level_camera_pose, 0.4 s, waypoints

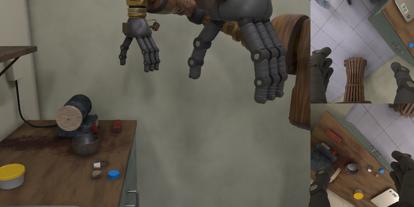R -61 162 1026, -3 100 2, 75 4 -66, 115, tips 0 -68 146, 23 65 147, 0 65 147, -23 65 147. L 113 98 471, -4 100 5, -66 -6 75, 119, tips 0 69 146, 23 -68 147, 0 -68 147, -23 -68 147. Camera 1228, 0 28 96, 100 1 0
R485541507497600502575504434115t500500500i500500500m500500500r500500500 L528524368496600505434494575119t500500500i500500500m500500500r500500500

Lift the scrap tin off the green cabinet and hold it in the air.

R478552503480597513595522479103t500502500i500494500m500494500r500494500 L519535360470588536463454581113t500498499i500504499m500504499r500504499
